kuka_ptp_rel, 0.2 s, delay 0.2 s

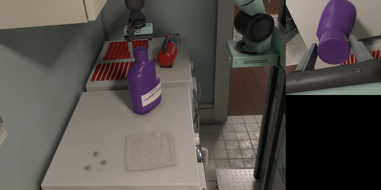R joints -15 22 -8 107 4 51 94, 679 -54 265, 0 0 -100, 100 1 0, 67. Torso joints 762. Camera 537 1029 779, 12 -83 -55, -99 -7 -11

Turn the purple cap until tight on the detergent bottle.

PTP_REL {A1 -0.12, A2 -1.25, A3 -0.18, A4 -1.16, A5 -0.28, A6 2.40, A7 0.19}
GRIP(70.1)
